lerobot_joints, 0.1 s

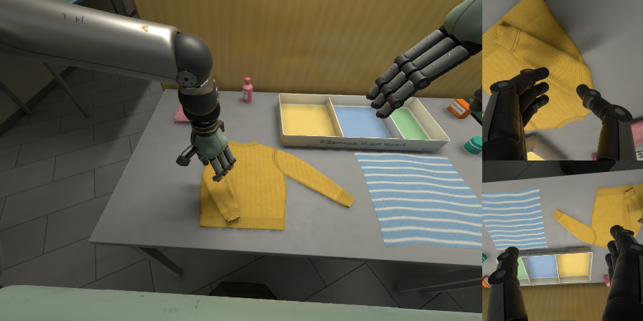R joints -7 146 37 113 -78 59 53, 403 -271 373, 0 0 -100, 0 100 0, 126, tips 0 -75 145, 23 74 147, 0 74 147, -23 74 147. L joints 118 26 -114 116 -69 17 53, 462 100 100, 1 0 -100, 57 82 0, 40, tips 0 29 145, 23 -28 147, 0 -28 146, -23 -28 147. Torso joints 660. Base. Head 3 52. Camera 129 3 559, 61 3 -79, 5 -100 0
{"right_j1.pos": -6.7, "right_j2.pos": 146.4, "right_j3.pos": 37.5, "right_j4.pos": 113.1, "right_j5.pos": -78.5, "right_j6.pos": 58.8, "right_j7.pos": 53.3, "right_grip.pos": 100, "right_thumb_x.pos": 0.0, "right_thumb_y.pos": -75.3, "right_thumb_z.pos": 145.1, "right_index_x.pos": 23.0, "right_index_y.pos": 73.6, "right_index_z.pos": 146.7, "right_middle_x.pos": 0.0, "right_middle_y.pos": 73.6, "right_middle_z.pos": 146.7, "right_ring_x.pos": -23.0, "right_ring_y.pos": 73.6, "right_ring_z.pos": 146.7, "left_j1.pos": 117.9, "left_j2.pos": 25.6, "left_j3.pos": -114.3, "left_j4.pos": 115.8, "left_j5.pos": -68.5, "left_j6.pos": 16.9, "left_j7.pos": 53.5, "left_grip.pos": 31, "left_thumb_x.pos": 0.0, "left_thumb_y.pos": 29.5, "left_thumb_z.pos": 144.7, "left_index_x.pos": 23.0, "left_index_y.pos": -27.7, "left_index_z.pos": 146.7, "left_middle_x.pos": 0.0, "left_middle_y.pos": -27.9, "left_middle_z.pos": 146.5, "left_ring_x.pos": -23.0, "left_ring_y.pos": -27.6, "left_ring_z.pos": 146.5, "t1.pos": 659.9, "forward.pos": 0.0, "left.pos": 0.0, "turn_left.pos": 0.0, "pan.pos": 2.9, "tilt.pos": 52.0}

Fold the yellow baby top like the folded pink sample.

{"right_j1.pos": -6.7, "right_j2.pos": 146.4, "right_j3.pos": 37.4, "right_j4.pos": 113.0, "right_j5.pos": -78.5, "right_j6.pos": 58.8, "right_j7.pos": 53.2, "right_grip.pos": 100, "right_thumb_x.pos": 0.0, "right_thumb_y.pos": -75.3, "right_thumb_z.pos": 145.1, "right_index_x.pos": 23.0, "right_index_y.pos": 73.6, "right_index_z.pos": 146.8, "right_middle_x.pos": 0.0, "right_middle_y.pos": 73.6, "right_middle_z.pos": 146.8, "right_ring_x.pos": -23.0, "right_ring_y.pos": 73.6, "right_ring_z.pos": 146.8, "left_j1.pos": 118.5, "left_j2.pos": 26.3, "left_j3.pos": -115.9, "left_j4.pos": 111.0, "left_j5.pos": -69.1, "left_j6.pos": 18.5, "left_j7.pos": 56.5, "left_grip.pos": 32, "left_thumb_x.pos": 0.0, "left_thumb_y.pos": 30.0, "left_thumb_z.pos": 144.8, "left_index_x.pos": 23.0, "left_index_y.pos": -28.1, "left_index_z.pos": 146.8, "left_middle_x.pos": 0.0, "left_middle_y.pos": -28.1, "left_middle_z.pos": 147.1, "left_ring_x.pos": -23.0, "left_ring_y.pos": -27.7, "left_ring_z.pos": 146.5, "t1.pos": 659.5, "forward.pos": 0.0, "left.pos": 0.0, "turn_left.pos": 0.0, "pan.pos": 3.0, "tilt.pos": 52.0}
